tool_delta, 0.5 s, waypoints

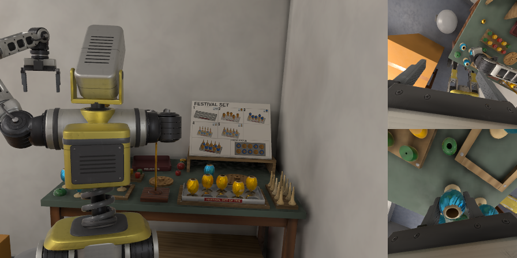R -451 491 1298, 0 100 0, 69 0 -73, 47. L -609 124 1286, 0 100 0, 97 0 25, 110. Base. Camera 547, 1 20 98, 100 -4 0

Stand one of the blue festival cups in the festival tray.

R556531413500500500495 L500500499 B500500500
